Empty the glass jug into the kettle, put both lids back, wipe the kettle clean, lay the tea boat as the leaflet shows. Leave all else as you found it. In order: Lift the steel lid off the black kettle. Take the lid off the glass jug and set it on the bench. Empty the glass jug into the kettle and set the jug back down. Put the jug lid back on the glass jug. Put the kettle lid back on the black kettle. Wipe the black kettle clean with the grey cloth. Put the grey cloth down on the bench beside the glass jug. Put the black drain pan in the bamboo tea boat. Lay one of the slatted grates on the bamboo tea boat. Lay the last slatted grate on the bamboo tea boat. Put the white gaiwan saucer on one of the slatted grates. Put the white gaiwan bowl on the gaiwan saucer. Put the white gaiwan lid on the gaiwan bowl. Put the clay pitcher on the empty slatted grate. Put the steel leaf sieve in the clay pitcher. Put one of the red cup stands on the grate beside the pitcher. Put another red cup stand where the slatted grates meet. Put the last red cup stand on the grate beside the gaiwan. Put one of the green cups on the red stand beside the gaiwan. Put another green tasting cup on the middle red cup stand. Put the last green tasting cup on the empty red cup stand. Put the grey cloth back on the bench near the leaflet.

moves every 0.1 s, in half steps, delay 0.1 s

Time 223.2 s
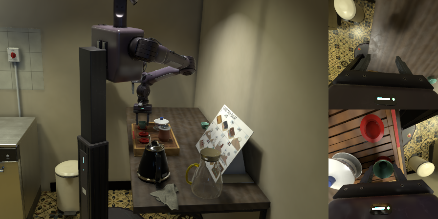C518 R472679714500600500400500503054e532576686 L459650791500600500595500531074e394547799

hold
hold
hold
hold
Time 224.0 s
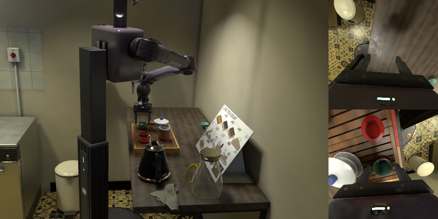C518 R472675714500600500400500503069e533576686 L459650791500600500595500531074e394547799

R518424513
R543448535
R567480551
R576498560
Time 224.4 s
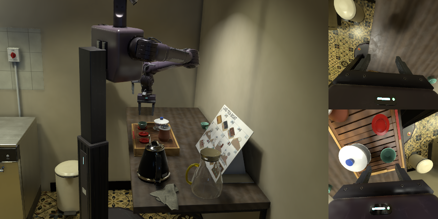C518 R479663720500600500400500503069e537566685 L459650791500600500595500531074e394547799

R566500550
R504498502
R442498449e489508512
R411498425e481514521
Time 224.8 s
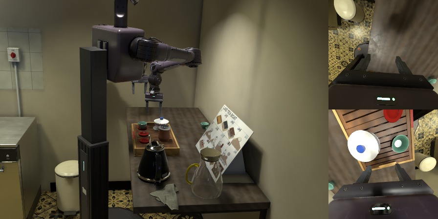C518 R486663725500600500400500503069e539564683 L460650791500600500595500531074e393547799

R417498428
R452500456
R486500486
hold
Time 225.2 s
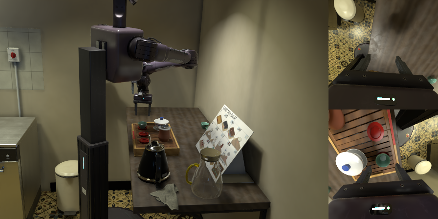C518 R472662714501600500400501503069e535568687 L459649791501600500595500531074e393547799

hold
hold
hold
hold
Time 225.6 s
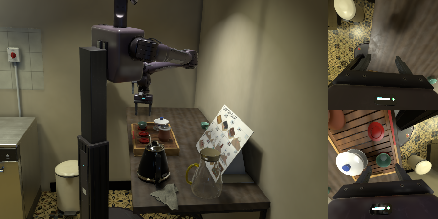C518 R473663714500600500400500504069e535568687 L460650791500600500595500531074e394547799

R496500495
R499500496
hold
hold
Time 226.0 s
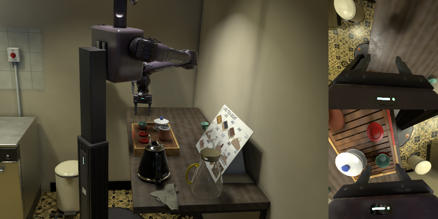C518 R472663714500600500400500503069e535568687 L459650791500600500595500531074e393547799

hold
B500501498
B500502491
B499503482
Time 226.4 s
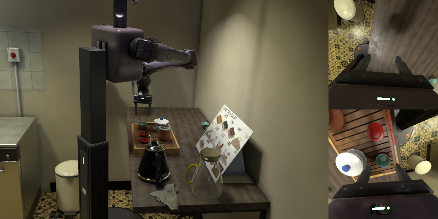C518 R472663713500600500400500504069e535568687 L460650791500600500595500531074e394547799

B498504472
B498505462
B498507454
B497508446
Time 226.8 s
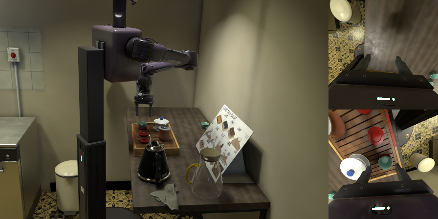C518 R474663710500600500401500514069e534568679 L469650789500600500598500521074e403547803

L499498498 B497509439
B497510434
B497511429
B496512425
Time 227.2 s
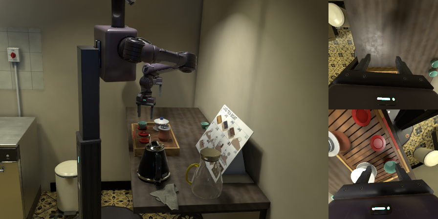C518 R477663704500600500405500532069e531568662 L488649782500600500600500502074e424547808

B496512423
B497512421
B497512421
B496512422
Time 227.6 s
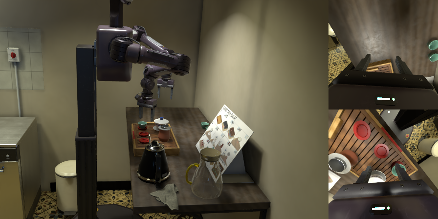C518 R479663695500600500416500554069e521568642 L508649768500600500598500478074e452547809

B496512424
B497511428
B497510433
B497509439
